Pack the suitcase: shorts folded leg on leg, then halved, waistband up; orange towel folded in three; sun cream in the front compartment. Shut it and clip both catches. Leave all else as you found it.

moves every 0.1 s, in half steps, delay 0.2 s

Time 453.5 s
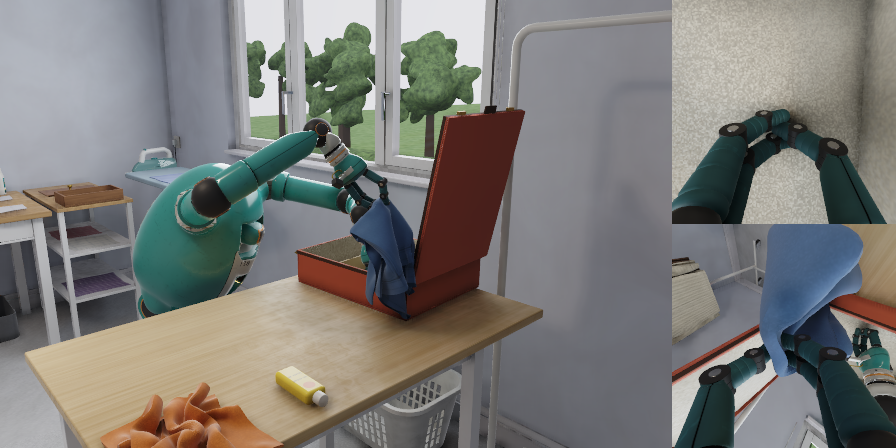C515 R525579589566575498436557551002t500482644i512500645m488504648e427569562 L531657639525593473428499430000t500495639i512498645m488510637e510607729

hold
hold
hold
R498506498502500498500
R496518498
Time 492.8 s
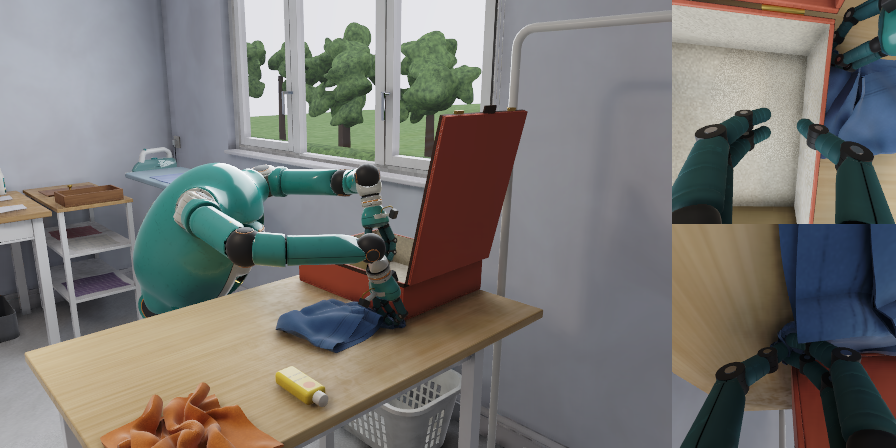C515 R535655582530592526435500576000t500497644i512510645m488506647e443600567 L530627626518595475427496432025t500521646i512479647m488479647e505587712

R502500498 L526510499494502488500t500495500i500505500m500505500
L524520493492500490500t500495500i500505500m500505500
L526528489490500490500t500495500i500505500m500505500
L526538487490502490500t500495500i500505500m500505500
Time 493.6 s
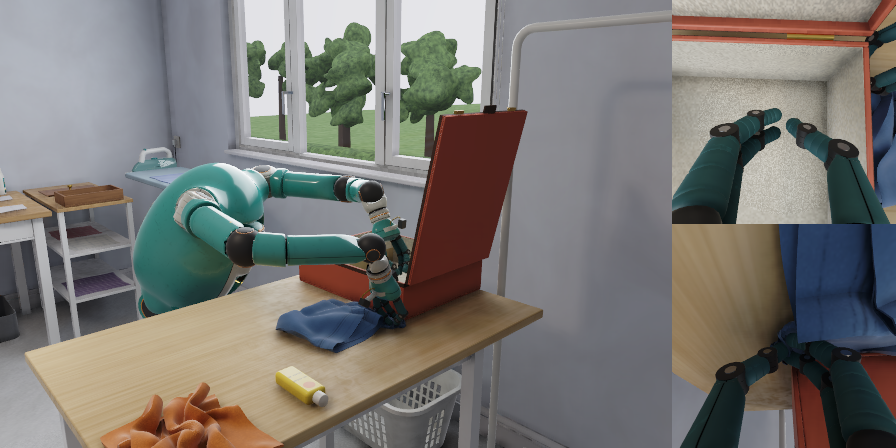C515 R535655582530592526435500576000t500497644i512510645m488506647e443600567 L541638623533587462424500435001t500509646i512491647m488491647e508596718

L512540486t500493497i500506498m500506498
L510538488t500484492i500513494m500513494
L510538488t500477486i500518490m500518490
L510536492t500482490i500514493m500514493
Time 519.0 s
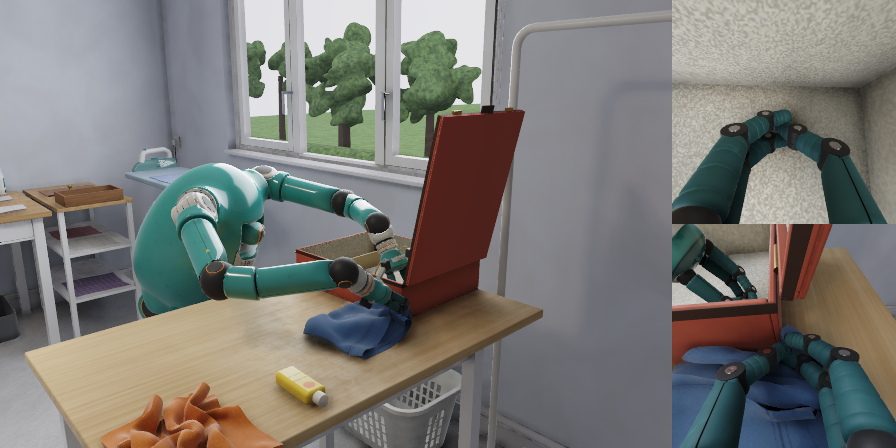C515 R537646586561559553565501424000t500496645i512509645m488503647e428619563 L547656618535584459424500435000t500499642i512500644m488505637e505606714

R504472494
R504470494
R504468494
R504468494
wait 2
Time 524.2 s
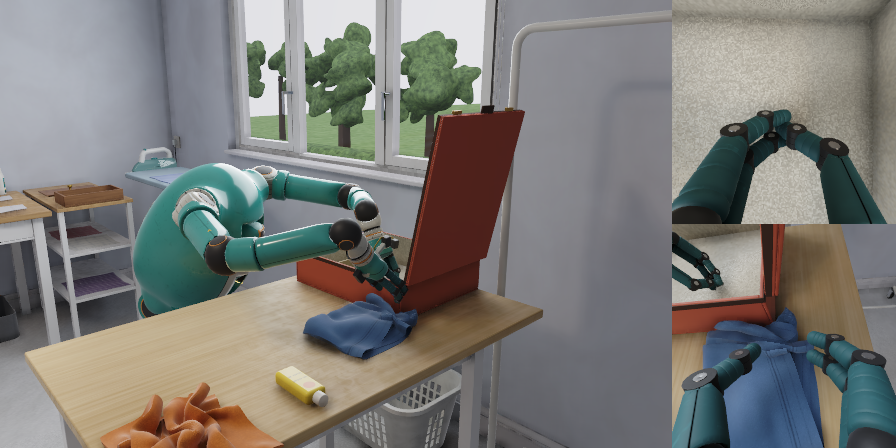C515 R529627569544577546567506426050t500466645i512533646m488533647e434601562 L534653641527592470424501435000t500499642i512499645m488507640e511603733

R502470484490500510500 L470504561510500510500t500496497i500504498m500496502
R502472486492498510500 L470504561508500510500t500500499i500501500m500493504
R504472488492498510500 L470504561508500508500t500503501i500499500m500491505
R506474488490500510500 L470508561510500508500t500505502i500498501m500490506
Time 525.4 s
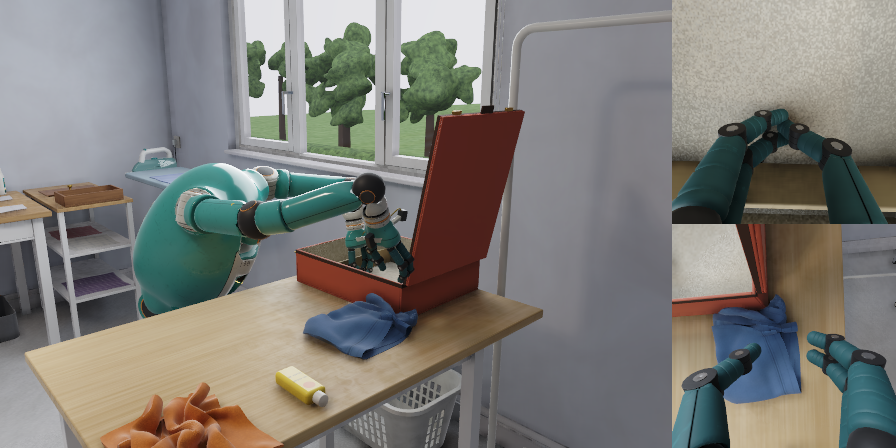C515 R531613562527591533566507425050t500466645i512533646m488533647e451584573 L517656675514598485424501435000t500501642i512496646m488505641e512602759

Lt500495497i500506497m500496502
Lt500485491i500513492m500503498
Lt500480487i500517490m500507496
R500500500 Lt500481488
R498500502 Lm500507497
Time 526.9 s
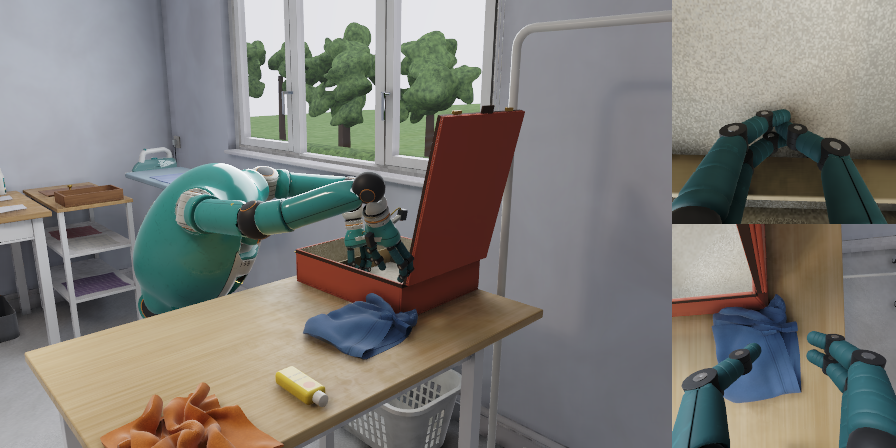C515 R530613563527591532566507425050t500466645i512533646m488533647e450585572 L516655677513598486424500435000t500499642i512497646m488506641e512602760

Lt500504501
Lt500504501i500498501m500489505
hold
L500500500t500504501
L498500502t500505501m500488506
L496500504i500497501
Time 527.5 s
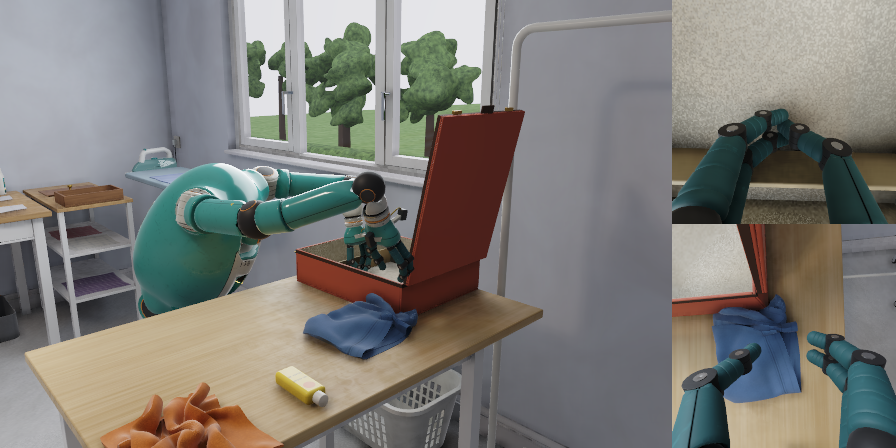C515 R530613563527591532566507425050t500466645i512533646m488533647e450585572 L516654678513598486424500435000t500501642i512497646m488505641e512601761

L496500506t500505501
L496500506m500487506
L494500504
L494500504
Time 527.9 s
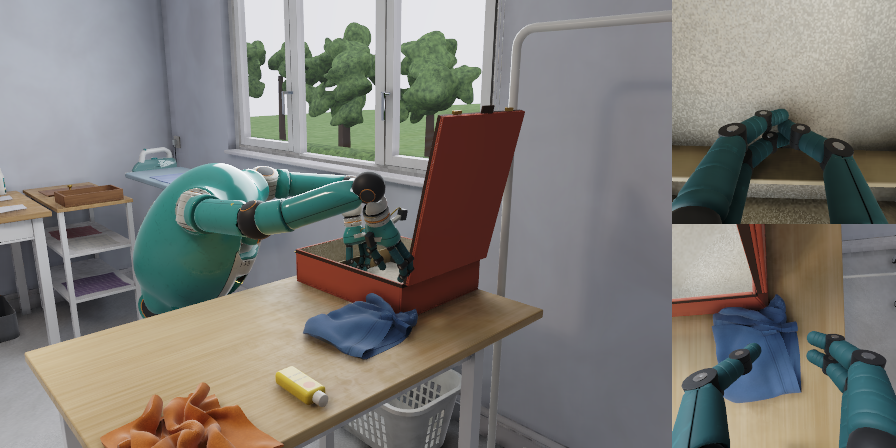C515 R530613563527591532566507425050t500466645i512533646m488533647e450585572 L515654679513598486424501435000t500502642i512496646m488506640e511601762

L496502504
L496502504
L496500506
L496498506t500505501
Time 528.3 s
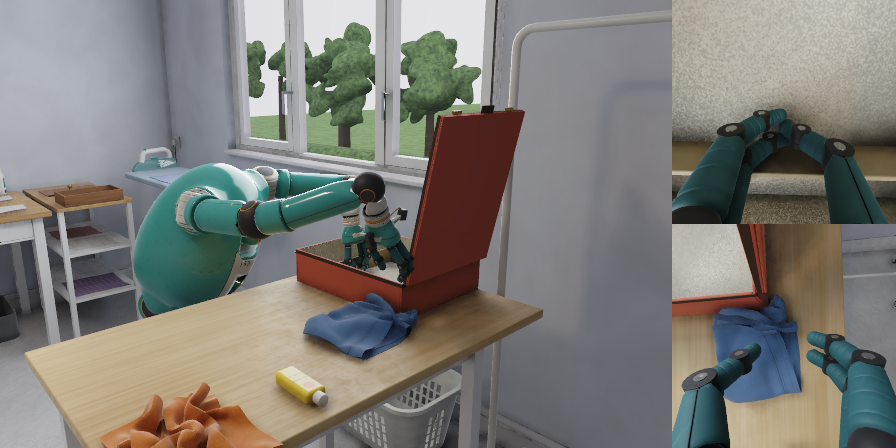C515 R530613563527591532566507425050t500466645i512533646m488533647e450585572 L514654680513598486424500435000t500503642i512495647m488506640e511601763

L494500506
L500500500
Lt500504502
L500500500i500501500
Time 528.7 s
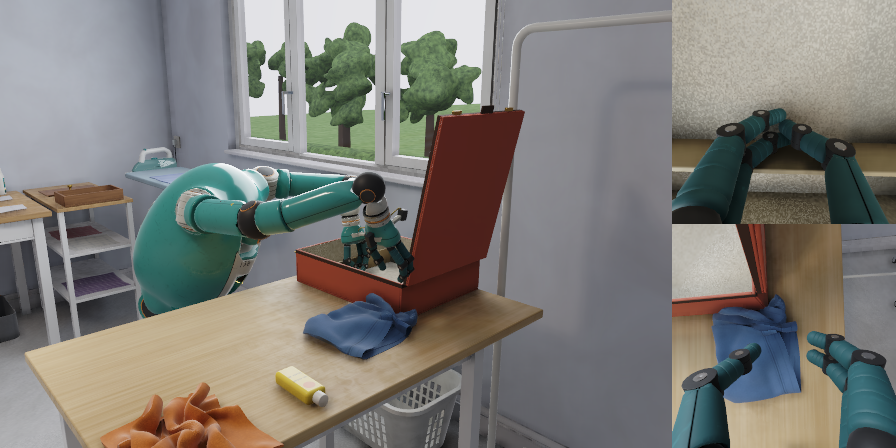C515 R531613562527591533566507425050t500466645i512533646m488533647e450585572 L514654680513598486424500435000t500503641i512494647m488506640e511601763

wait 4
Li500501499
hold
hold
hold
Li500501500
hold
hold
Li500502499
hold
hold
hold
Lm500486506
Li500502499
hold
L498500502
hold
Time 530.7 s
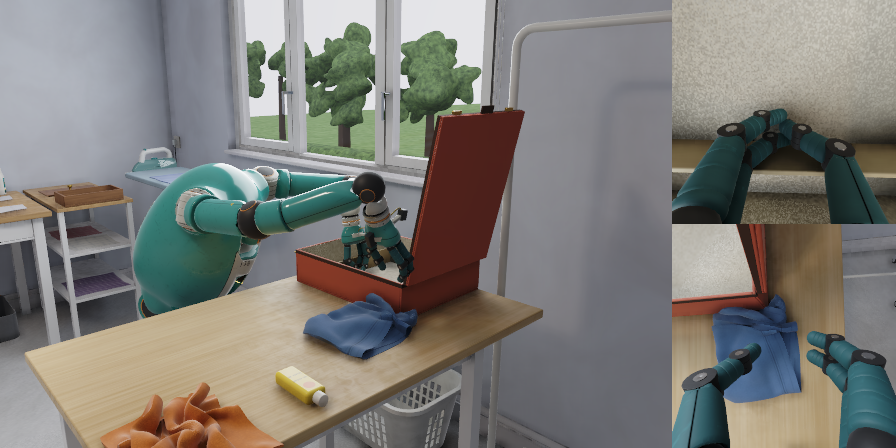C515 R530613563527591533566507425050t500466645i512533646m488533647e450585572 L514654680513598486424501435000t500503642i512495646m488506640e511601763

hold
Lt500505502
hold
Li500503500
hold
Li500503499
hold
hold
hold
hold
hold
hold
hold
hold
hold
hold
hold
hold
hold
L498500502
hold
hold
hold
hold
hold
hold
hold
L498500504
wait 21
L498500504
hold
hold
hold
hold
hold
hold
L496500504
hold
hold
hold
hold
hold
hold
hold
hold
hold
hold
hold
hold
hold
hold
hold
L496502506
hold
hold
hold
hold
hold
hold
hold
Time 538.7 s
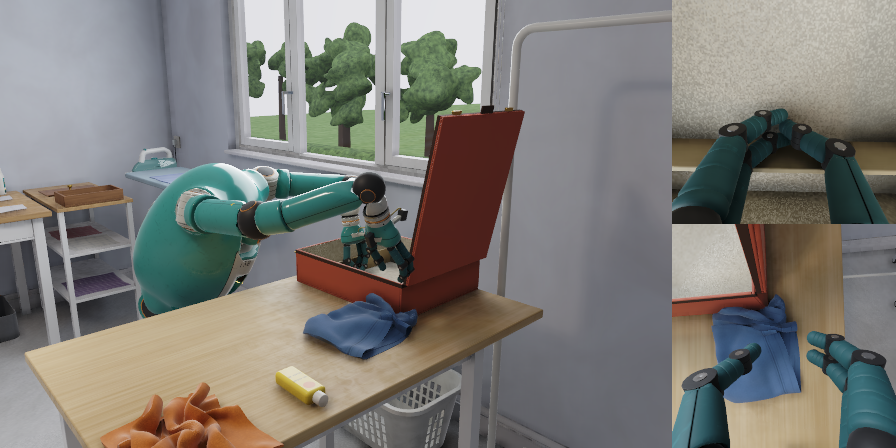C515 R531613562527591533566507425050t500466645i512533646m488533647e450585572 L513654680513598486424501436000t500503642i512496647m488506639e511601763

hold
hold
hold
hold
hold
L496500506
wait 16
L494502506
hold
hold
hold
hold
hold
hold
hold
hold
L494500508
hold
hold
hold
hold
hold
hold
hold
hold
hold
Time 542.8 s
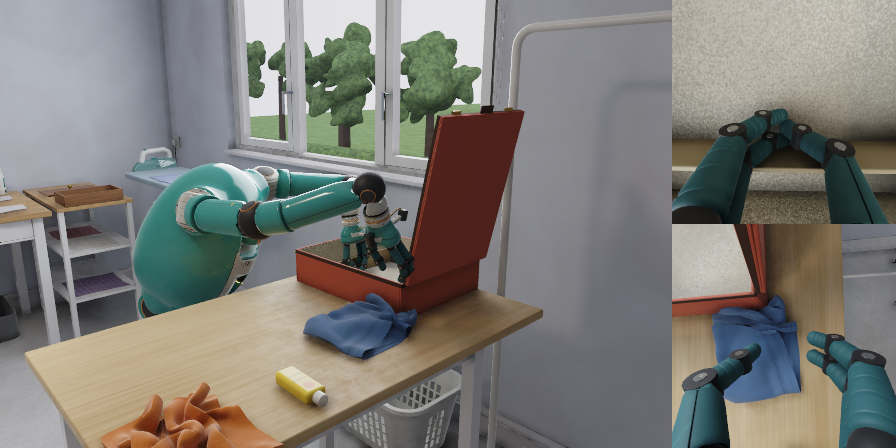C515 R531613563527591533566507425050t500466645i512533646m488533647e450585572 L513654681512598486424501436000t500503642i512496647m488506639e511601763

hold
hold
hold
hold
hold
hold
hold
hold
hold
L496502506
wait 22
L494502506
hold
hold
hold
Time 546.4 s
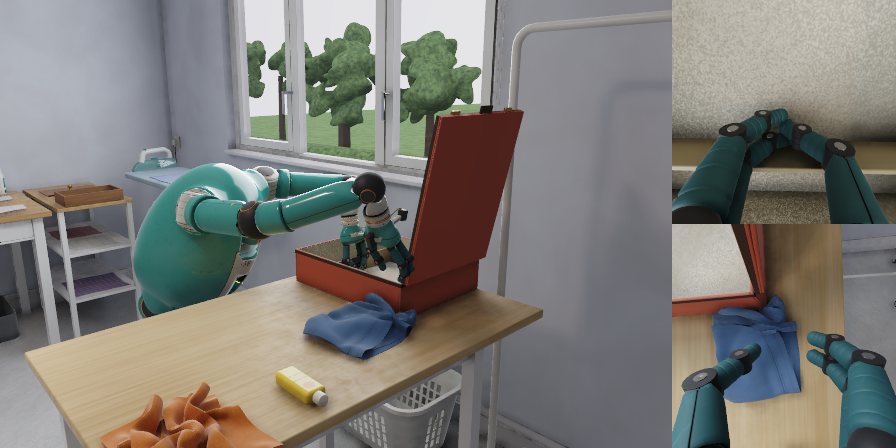C515 R531613562527591533566507425050t500466645i512533646m488533647e450585572 L513654681512598486423501436000t500503642i512496647m488506639e511601764

hold
hold
hold
hold
hold
hold
hold
L494502508
hold
hold
hold
hold
hold
hold
hold
hold
hold
hold
hold
hold
hold
hold
hold
L494502508
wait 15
L492502510
hold
hold
hold
hold
hold
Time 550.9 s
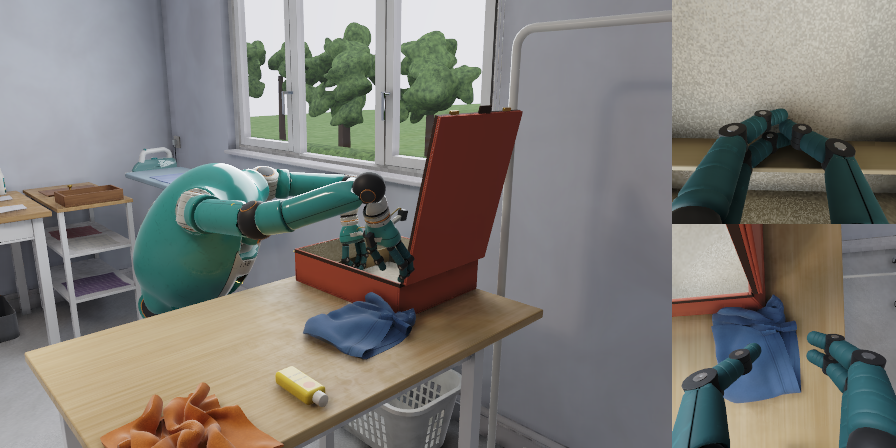C515 R531613562527591533566507425050t500466645i512533646m488533647e450585572 L512654682513598486424501435000t500503642i512496647m488506639e511601764

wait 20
L494502506
hold
hold
hold
hold
hold
hold
hold
hold
hold
hold
hold
hold
hold
hold
hold
hold
hold
hold
L494502508
hold
hold
hold
hold
hold
hold
hold
hold
hold
hold
hold
hold
hold
hold
hold
hold
hold
hold
hold
L494502508
hold
hold
hold
hold
L492502508
hold
hold
hold
hold
hold
hold
hold
hold
hold
hold
hold
hold
hold
hold
L492502510
hold
hold
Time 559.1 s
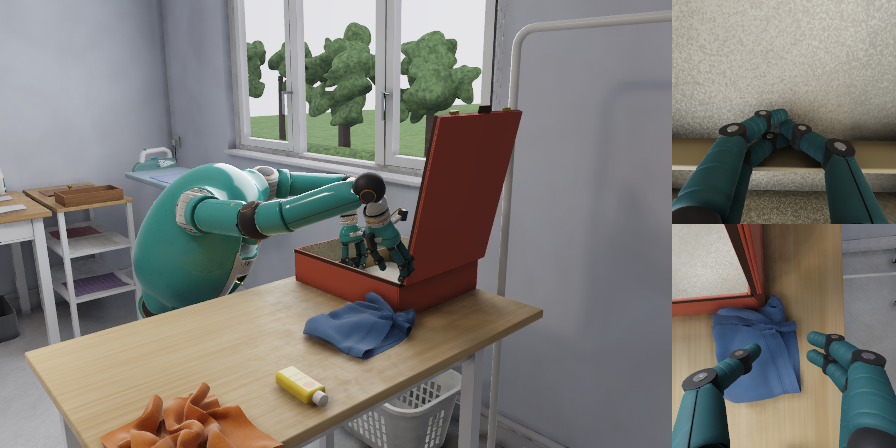C515 R531613562527591533566507425050t500466645i512533646m488533647e450585572 L512654682512598486423501436000t500503642i512496647m488506639e511601765

hold
hold
hold
hold
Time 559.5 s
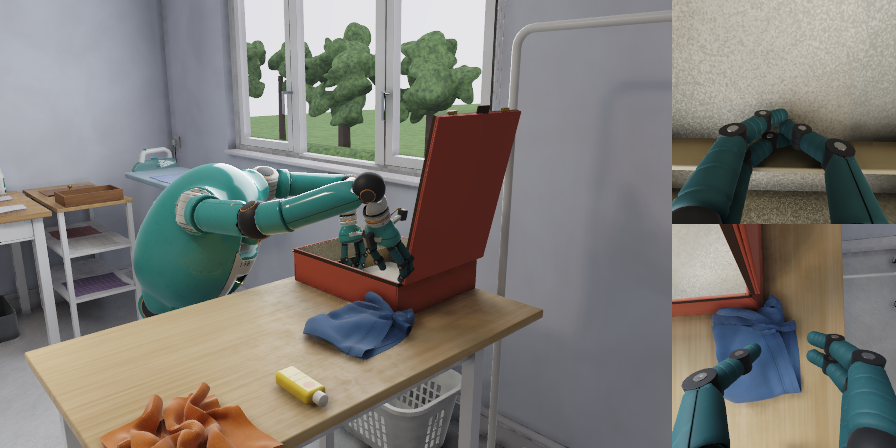C515 R531613562527591533566507425050t500466645i512533646m488533647e450585572 L512654682513598486424501435000t500503642i512496647m488506639e511601765

hold
hold
hold
hold
hold
hold
hold
hold
hold
hold
hold
hold
hold
hold
hold
hold
L494502506
hold
hold
hold
hold
hold
hold
hold
hold
hold
hold
hold
hold
hold
hold
hold
hold
hold
hold
L494502508
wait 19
L494502508
hold
hold
hold
hold
hold
hold
L492502508
hold
hold
hold
hold
hold
hold
hold
hold
hold
hold
hold
hold
hold
hold
hold
L492502510
hold
hold
hold
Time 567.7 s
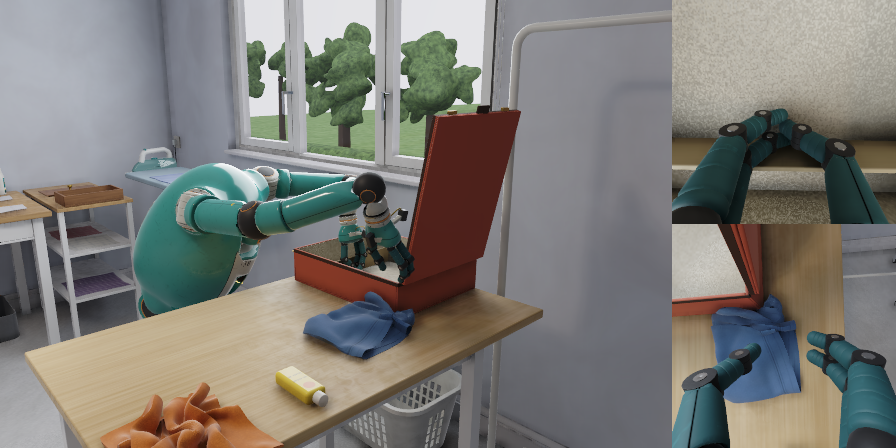C515 R531613562527591533566507425050t500466645i512533646m488533647e450585572 L511654683512598486423501436000t500503642i512496647m488506639e511601766

hold
hold
hold
hold
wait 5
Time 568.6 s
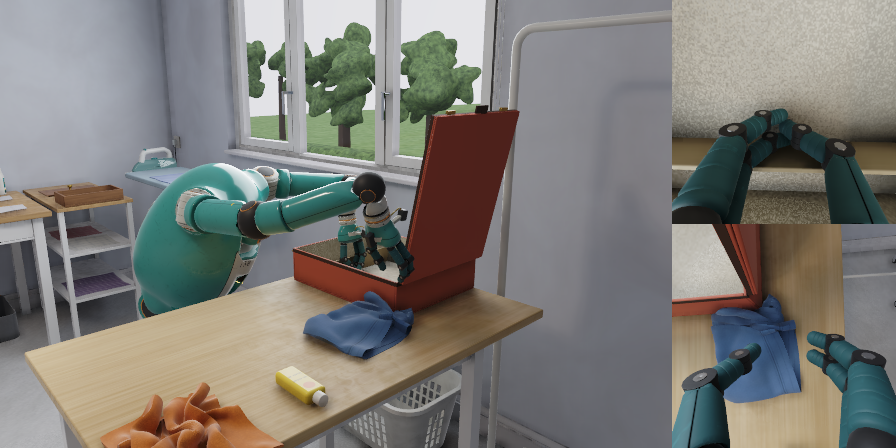C515 R531613562527591533566507425050t500466645i512533646m488533647e450585572 L511654683513598486424501436000t500503642i512496647m488506639e511601766

hold
hold
hold
hold
hold
hold
hold
L494502506
hold
hold
hold
hold
hold
hold
hold
hold
hold
hold
hold
hold
hold
hold
hold
hold
hold
hold
hold
L494502508
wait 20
L492502508
hold
hold
hold
hold
hold
hold
hold
hold
hold
hold
hold
hold
hold
hold
hold
hold
hold
L492502510
hold
hold
hold
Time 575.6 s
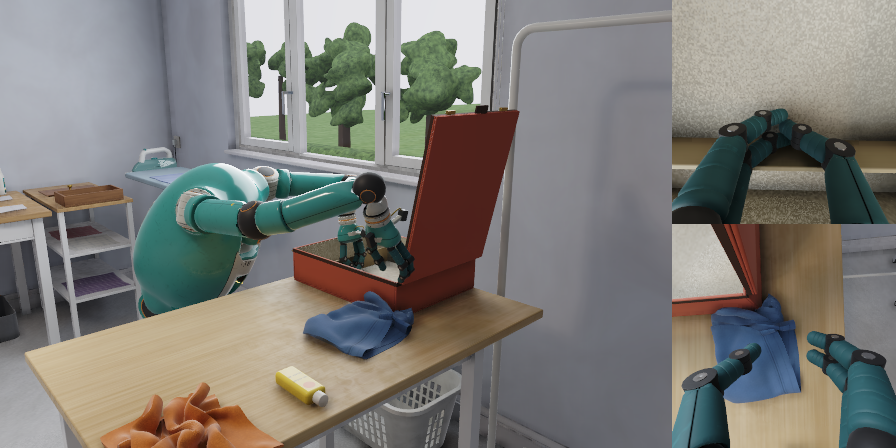C515 R531613562527591533566507425050t500466645i512533646m488533647e450585572 L510654684512598486423501436000t500503642i512496647m488506639e510601766

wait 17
L494502506
hold
hold
hold
hold
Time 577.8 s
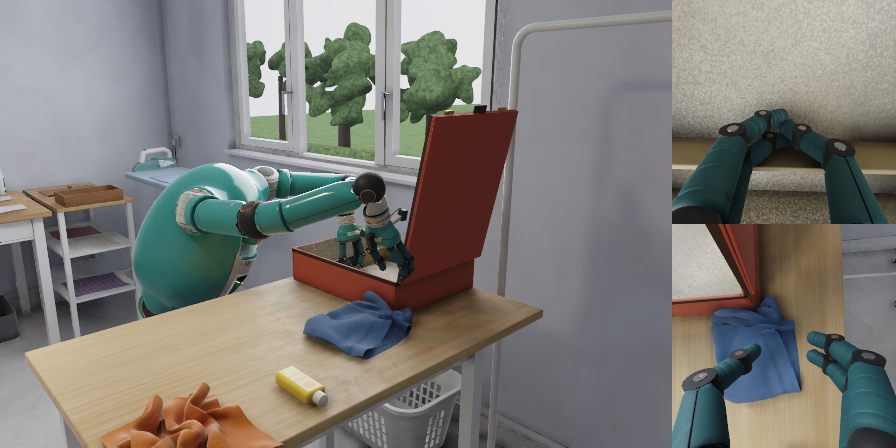C515 R531613562527591533566507425050t500466645i512533646m488533647e450585572 L510654684513598486424501436000t500503642i512496647m488506639e510601767

hold
hold
hold
hold
hold
hold
hold
hold
hold
hold
hold
hold
hold
hold
hold
hold
L494502508
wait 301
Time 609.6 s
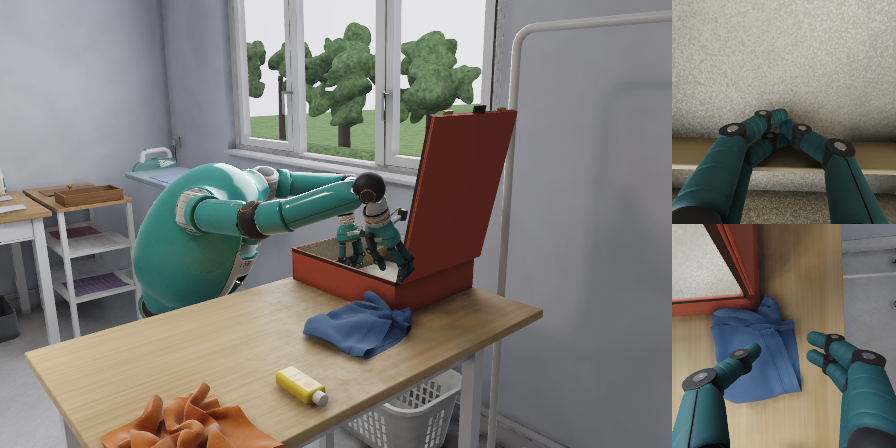C515 R531613562527591533566507425050t500466645i512533646m488533647e450585572 L510653684513598486424501435000t500503642i512496647m488506639e510601767

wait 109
L494502508
L492502508
hold
L494504506
hold
hold
hold
hold
hold
hold
hold
hold
hold
hold
hold
hold
hold
hold
hold
hold
hold
hold
hold
hold
L492502508
L492502510
hold
L494504508
hold
hold
hold
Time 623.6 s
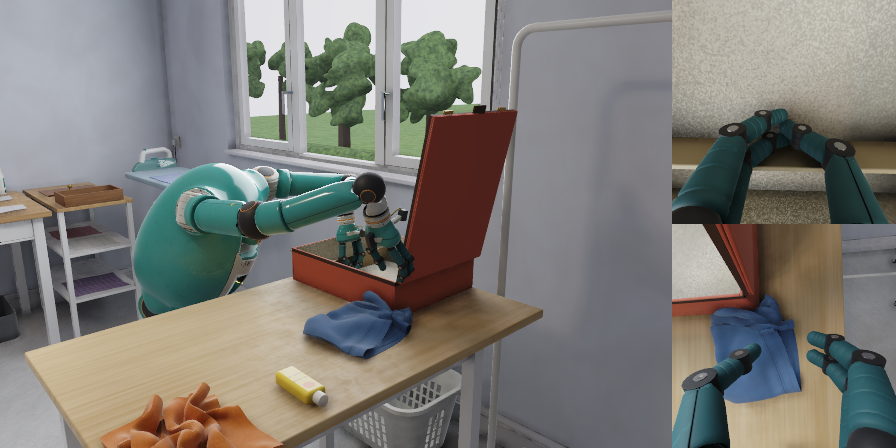C515 R531613562527591533566507425050t500466645i512533646m488533647e450585572 L510654684513598486423501436000t500503642i512496647m488506639e510601767

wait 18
L492502510
L490502510
hold
L494502506
hold
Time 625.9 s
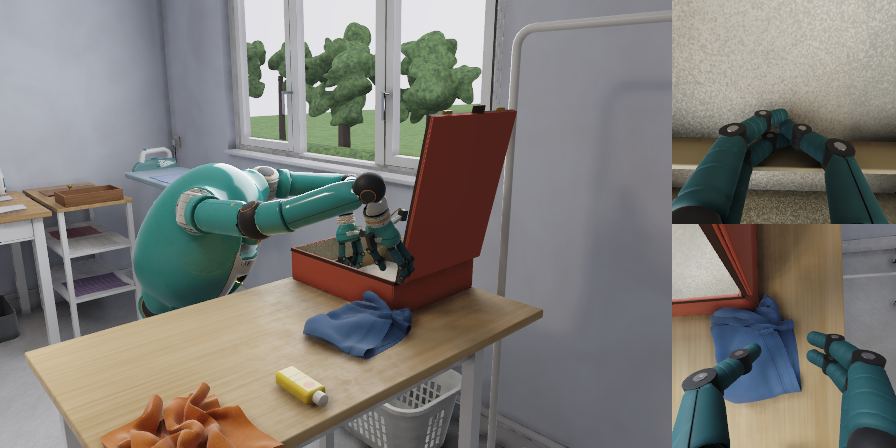C515 R531613563527591533566507425050t500466645i512533646m488533647e450585572 L509654685513598486424501436000t500503642i512496647m488506639e510601768

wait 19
L494504506
L494504508
hold
L496502506
L496502504
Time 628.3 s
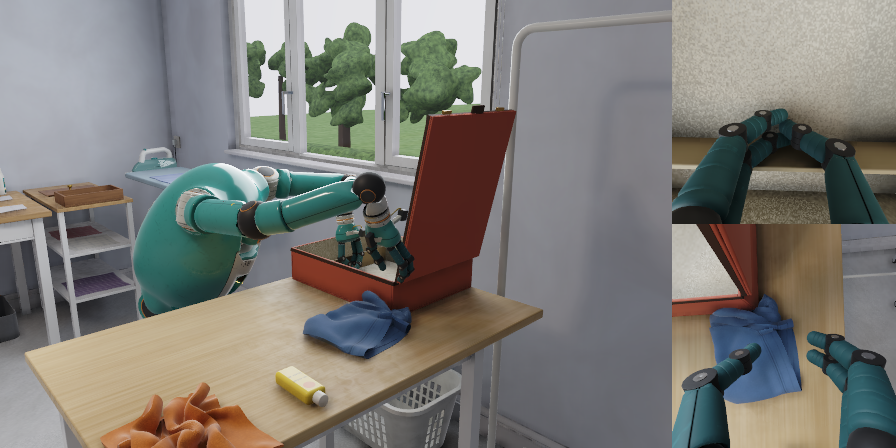C515 R531613562527591533566507425050t500466645i512533646m488533647e450585572 L509653685513598486424501436000t500503642i512496647m488506639e510601768

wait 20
L494504508
L492504508
hold
L494502506
hold
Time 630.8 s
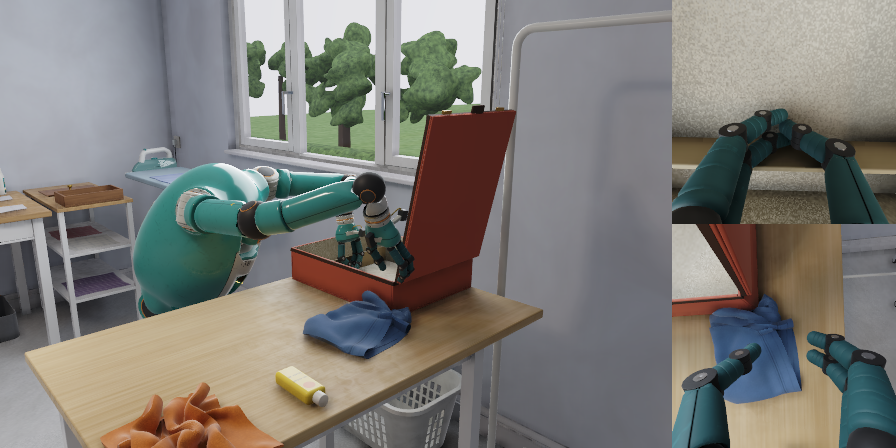C515 R531613562527591533566507425050t500466645i512533646m488533647e450585572 L509653685513598486423501436000t500503642i512496647m488506639e510601768

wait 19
L494504508
L492504510
hold
L494504508
hold
hold
hold
hold
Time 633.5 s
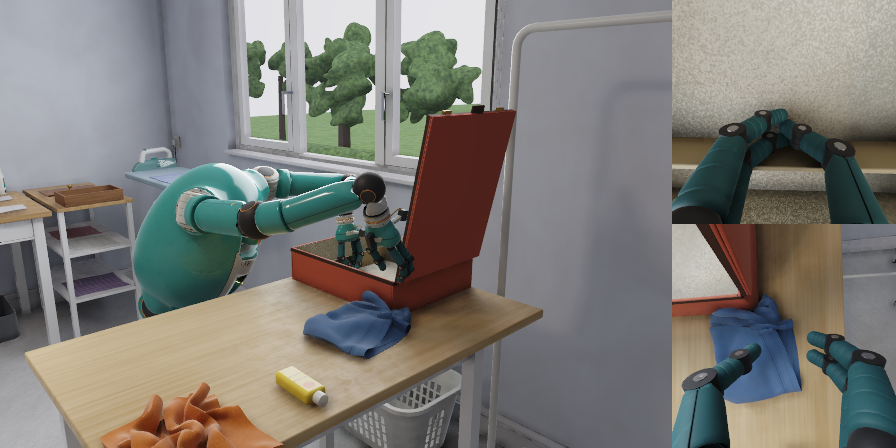C515 R531613562527591533566507425050t500466645i512533646m488533647e450585572 L509653685513598486423501436000t500503642i512496647m488506639e510601768

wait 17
L492502510
L490502510
L492504510
L492504508
hold
hold
hold
hold
L494502508
hold
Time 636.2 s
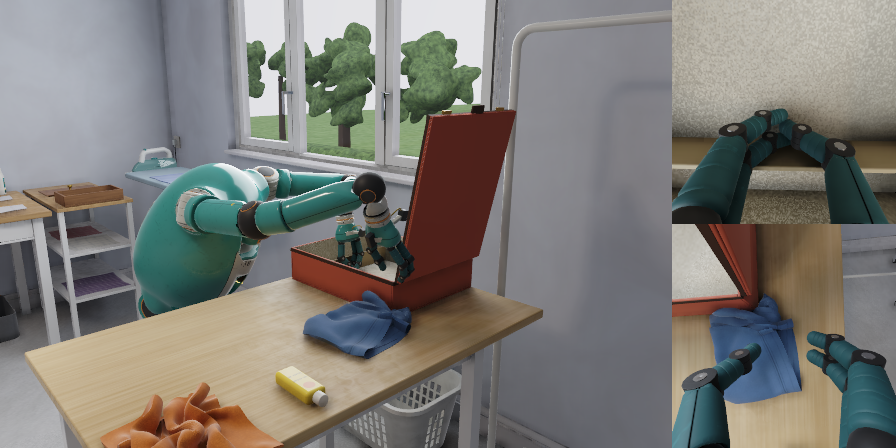C515 R531613563527591533566507425050t500466645i512533646m488533647e450585572 L509654686513598486423501436000t500503642i512496647m488506639e510601768

hold
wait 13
L494504508
L492504510
L494504508
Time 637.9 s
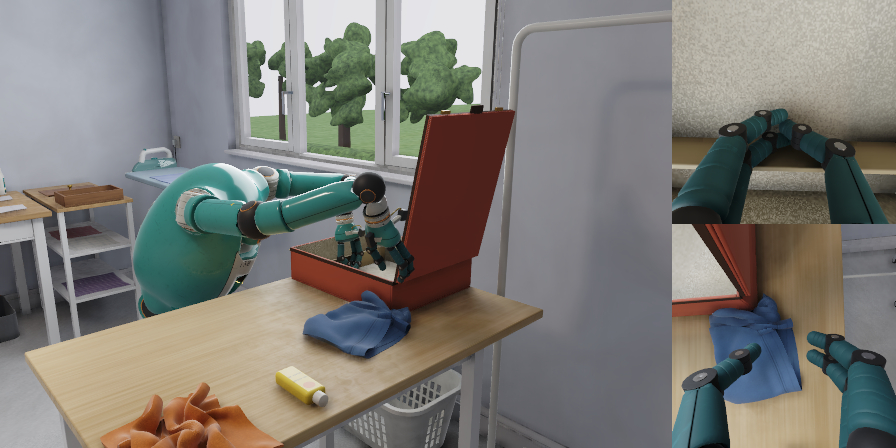C515 R531613562527591533566507425050t500466645i512533646m488533647e450585572 L509653686513598486424501435000t500503642i512496647m488506639e510601768

L496504506
hold
hold
hold
hold
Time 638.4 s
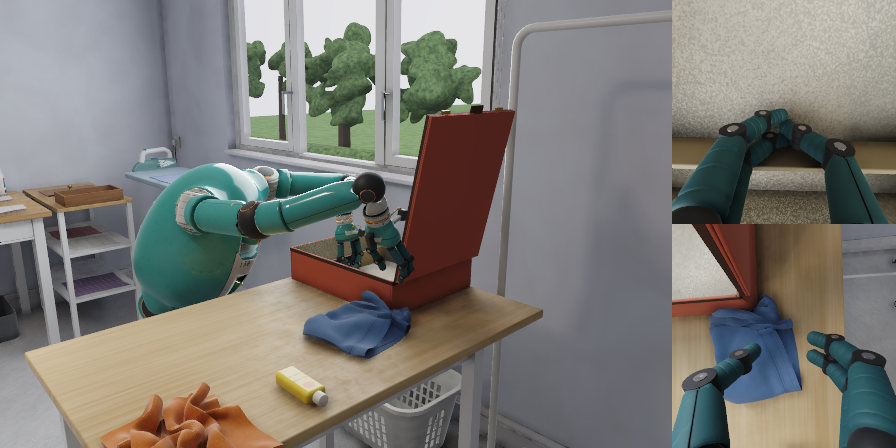C515 R531613562527591533566507425050t500466645i512533646m488533647e450585572 L509653686513598486423501436000t500503642i512496647m488506639e510601768

hold
hold
hold
hold
hold
hold
hold
hold
hold
hold
hold
hold
hold
hold
hold
hold
hold
L494502508
L492502510
hold
L494504508
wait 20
L492504510
hold
hold
hold
L494504508
hold
hold
hold
hold
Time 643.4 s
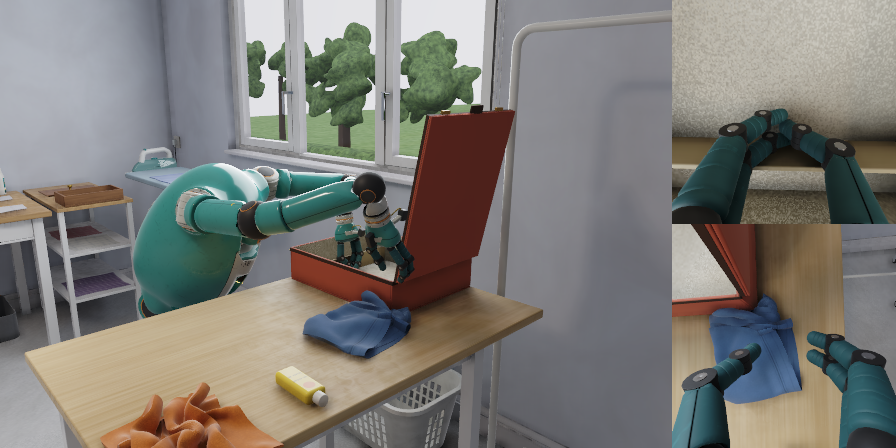C515 R531613562527591533566507425050t500466645i512533646m488533647e450585572 L508654686513598486423501436000t500503642i512496647m488506639e510601768

hold
hold
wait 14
R496500502500506502500t500492500i500508500m500508500 L496502506
R492502502502514506500t500483500i500517500m500517500 L496502504
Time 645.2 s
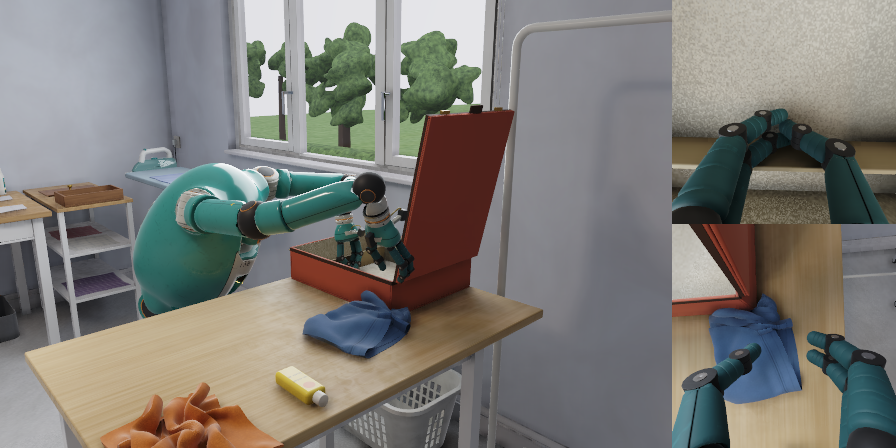C515 R531613562527591533566507425050t500466645i512533646m488533647e450585572 L508653686513598486424501435000t500503642i512496647m488506639e510601769

R488506500502522508500t500477500i500523500m500523499 L498500502
R486508500502528510500i500518500m500518499 L500500500
R484508500504532512500 L500498498
R484508500504532512500m500504500 L502498496
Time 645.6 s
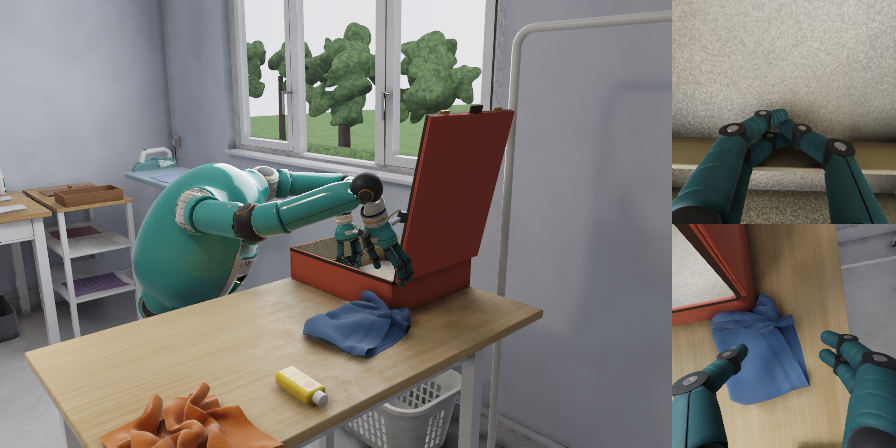C515 R528615563526592530553512416092t500444646i512554647m488554647e447586569 L508653686513598486424501435000t500503642i512496647m488506639e510601768

R486510502504530512500 L502498494498498498500
R484510502504532512500t500499500 L502498492
R484510502504532512500 L502498492498498500500
R486508500504530512500 L502498492
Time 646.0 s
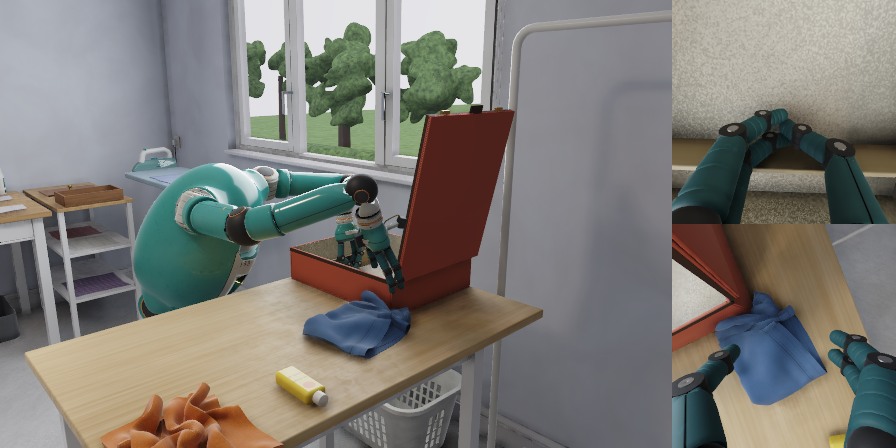C515 R525617563525593526530519406099t500442646i512558647m488558647e443588567 L509653685514598485424501435000t500503642i512496647m488506639e510601767

R486510500504530512500 L502498492
R486512502502532512500 L502498490
R486510502502532512500 L502498490
R486510502504530512500 L502498492
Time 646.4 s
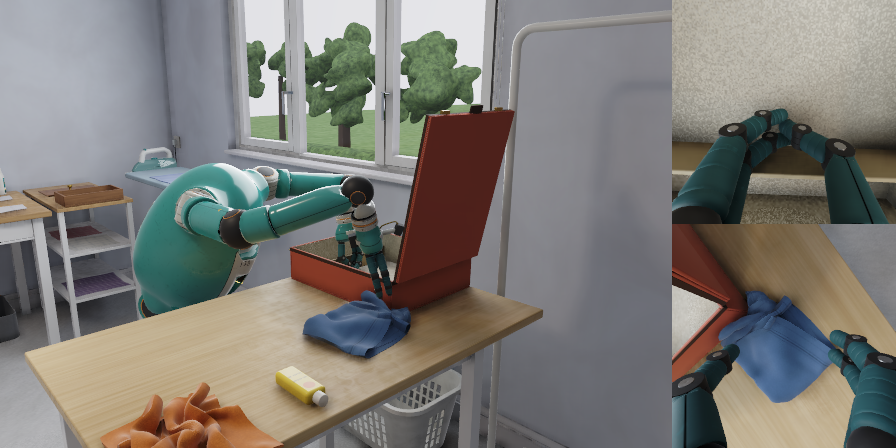C515 R521619563522595523502523403100t500441646i512558647m488558647e440589565 L509652682513598485425500434000t500503642i512496647m488506639e511601766

R486510502504530512500 L502498492498500500500
R486510502504530512500 L502500490
R486510502504530512500 L502500490
R486512502502532512500 L502500488
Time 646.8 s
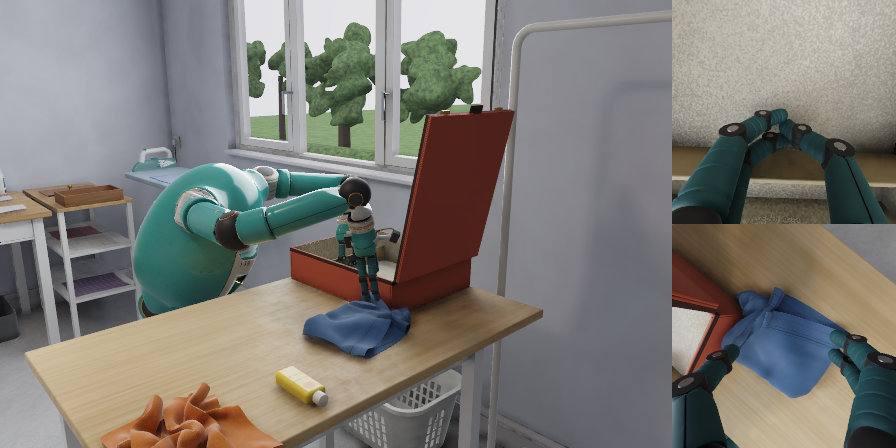C515 R518621564519596521477525406100t500441646i512558647m488558647e438589563 L510652680513598484425499434000t500503642i512496647m488506639e511601764

R486512504502532510500 L502500490
R486512504502532508500 L502500490
R486510504502532508500 L502500488
R486510504500532508500 L500500486
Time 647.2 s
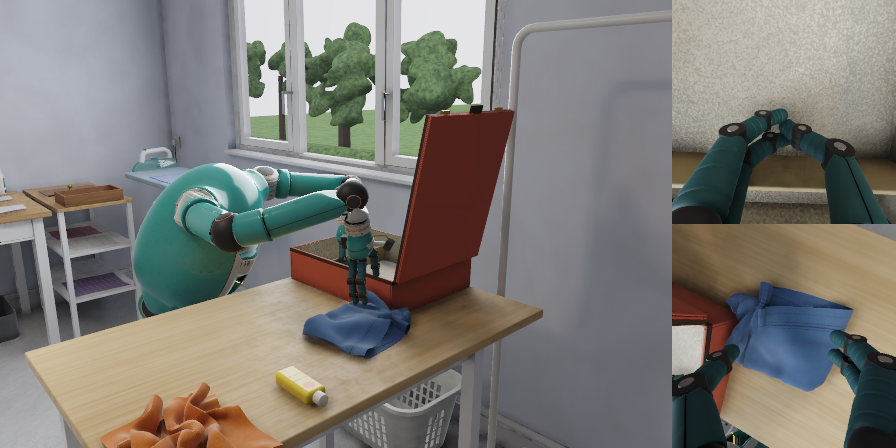C515 R515624564517597518453524415100t500441646i512558647m488558647e435590562 L510652678513598484425499434000t500503642i512496647m488506639e511601762

R486512504500532508500 L500500486
R486512506500532508500 L500500486
R486512506500532508500 L498500484502500500500
R486510504500530506500 L498500484
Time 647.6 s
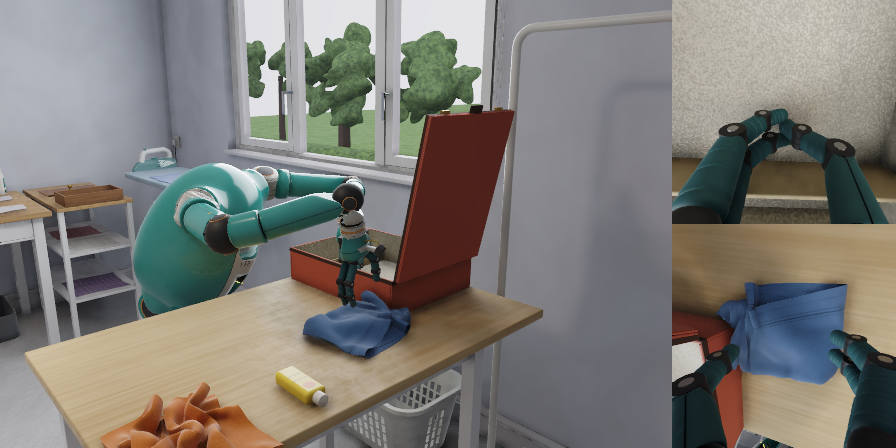C515 R512626565515598515434521428100t500441646i512558647m488558647e432590560 L510652675513598484425499434000t500503642i512496647m488506639e512602758

R492506502500518504500
hold
L500500500
R500500500500500500500
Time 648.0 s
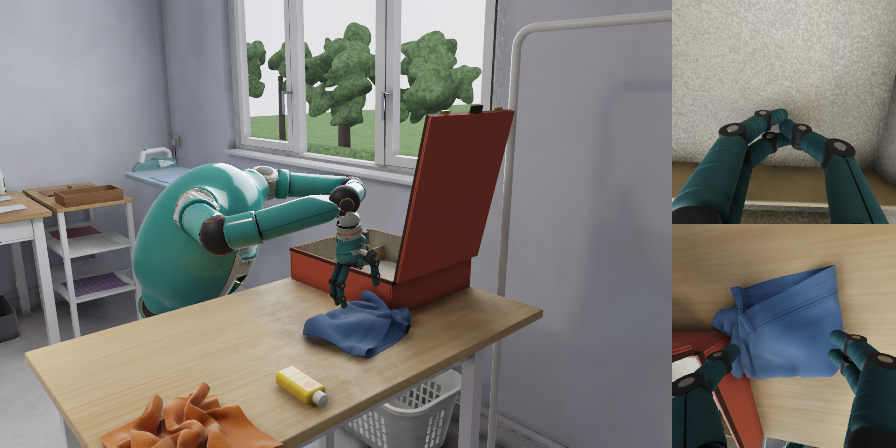C515 R510627566514598513424519438100t500441646i512558647m488558647e431590560 L510652673513598485425500434000t500503642i512496647m488506639e512602756

hold
R498502500500502500500 L500500498
R494506502500514504500 L502500490500500502500
R488510504500526506500 L501498480
R486514504500532508500 L499498478502502502500
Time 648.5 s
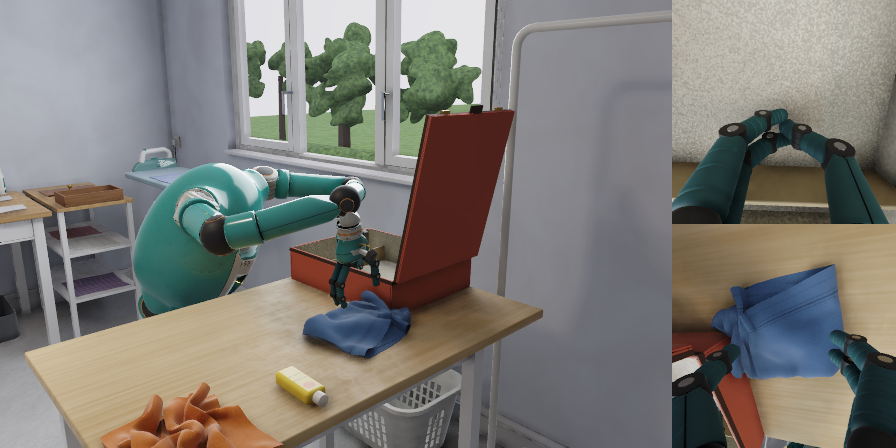C515 R510628566514598513423519440100t500441646i512558647m488558647e430591560 L509652673513598485425500434000t500503642i512496647m488506639e512602755

R486514504500534508500 L497500480
R486514506500532508500 L498502484
R488512506500532508500 L498502484
R488512506500532508500 L498502484
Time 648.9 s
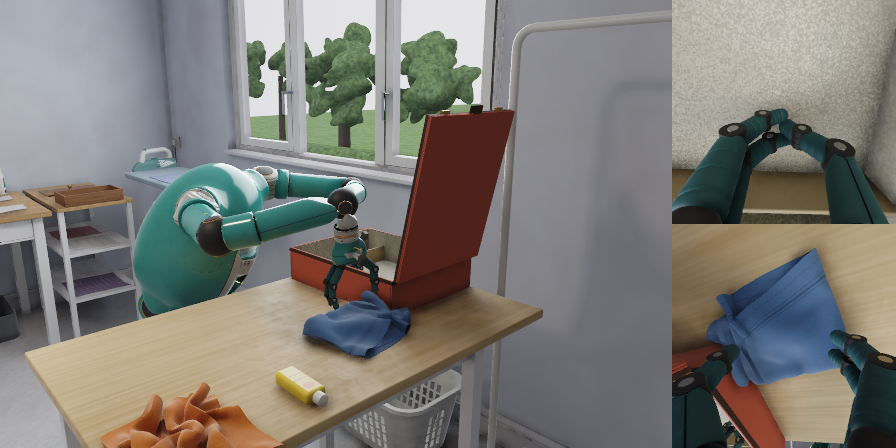C515 R507631567511599510408514463100t500441646i512558647m488558647e428591559 L509652668511598486424499435000t500503642i512496647m488506639e513602750

R488514506500532508500 L498500484
R488514506500532508500 L498500486502500500500
R490514506500532506500 L498502486
R492516506500534506500 L498502486500500502500
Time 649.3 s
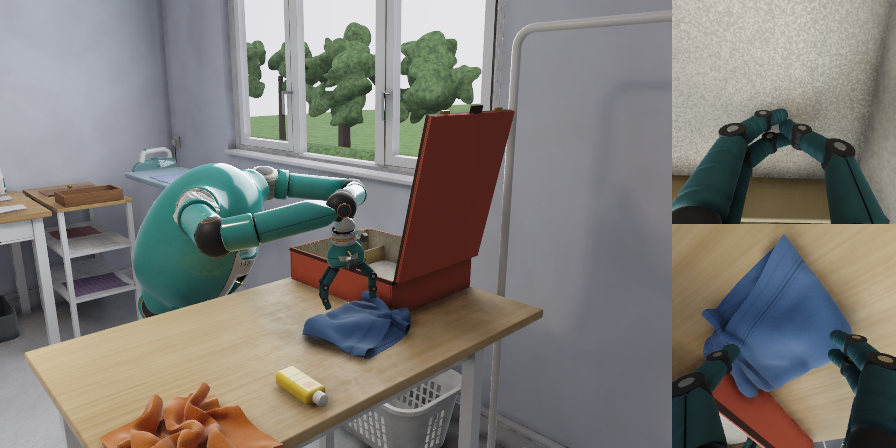C515 R504634569507599508401508487100t500441646i512558647m488558647e428591558 L509652664512598487424500435000t500503642i512496647m488506639e513602746

R492516506498534506500 L500502488
R492516506498532504500 L500502488
R492516506498532502500 L498502488502500500500
R492516506498534504500 L498502488
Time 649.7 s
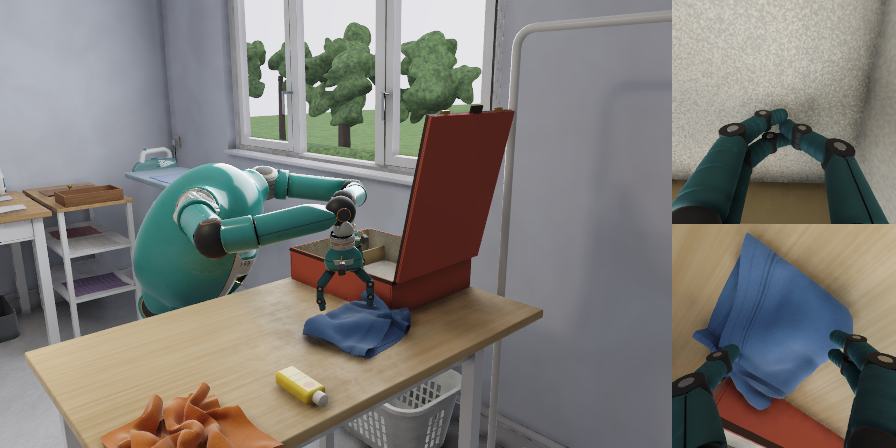C515 R502637570505600505401504512100t500441646i512558647m488558647e427592558 L508653662511599487424499435000t500503642i512496647m488506639e513602743

R492516506498534504500 L498502488
R494518506500532502500 L500502490500500502500
R494518506500532502500 L500502490
R492518506498532504500 L498504490
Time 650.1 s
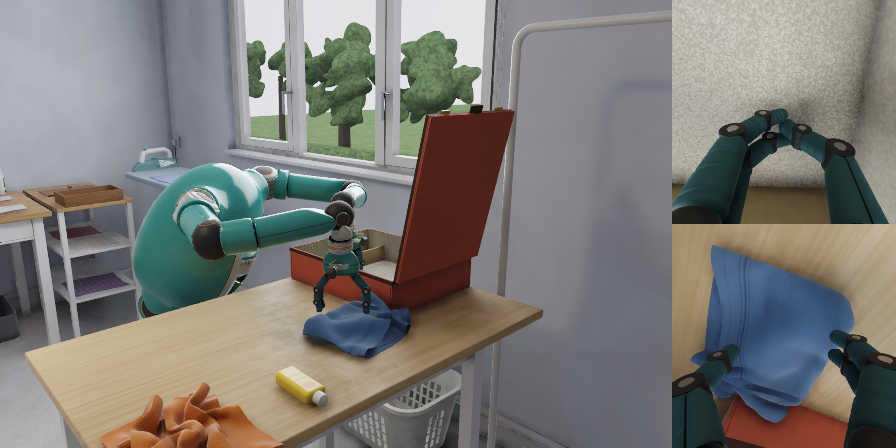C515 R501641571504600503407502537100t500441646i512558647m488558647e426593558 L508653659510599488424500435000t500503642i512496647m488506639e512603740

R492520506498534504500 L498504490502500500500
R494520504498534504500 L500504490
R496518504498532502500 L500504490
R496518504498528502500 L500504492500500502500
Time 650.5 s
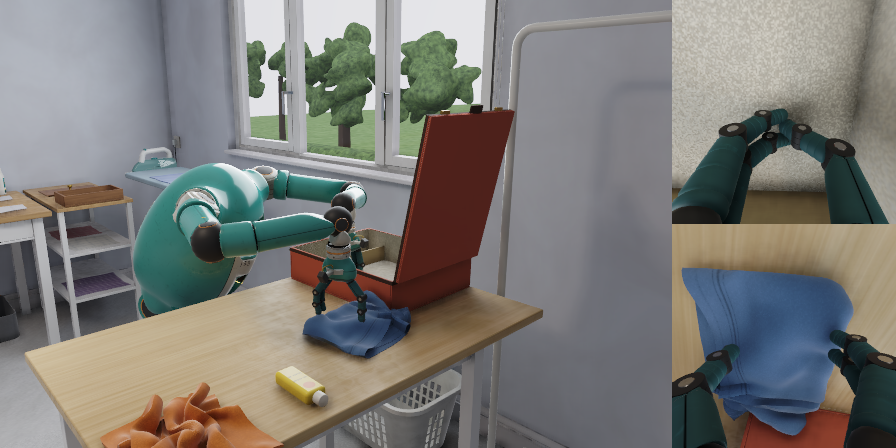C515 R499645572502600501420501560100t500441646i512558647m488558647e425595558 L508654657510599489424500434000t500503642i512496647m488506639e512603738

R496516504498526502500 L498504494
R496512504500520502500
R498508502500512502500 L500502498502500500500
R500504502500506502500
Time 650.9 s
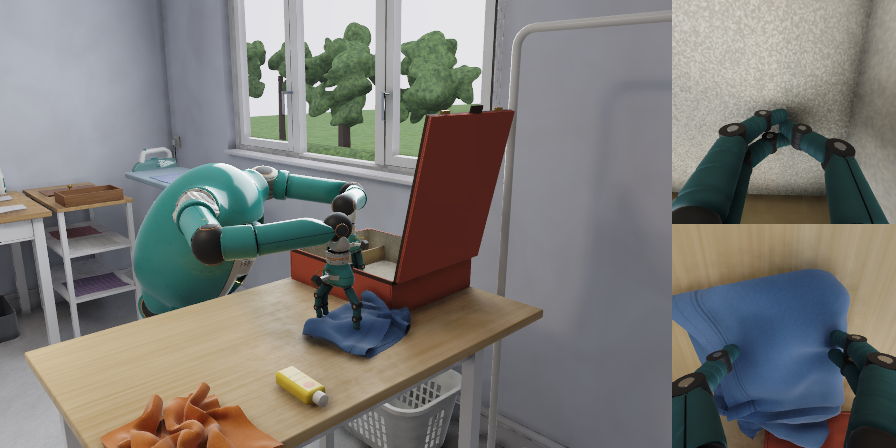C515 R498649573500600500433500574100t500441646i512558647m488558647e425596558 L507655656509599489424499435000t500503642i512496647m488506639e512603736

R500500500500502500500
hold
R500500500
hold
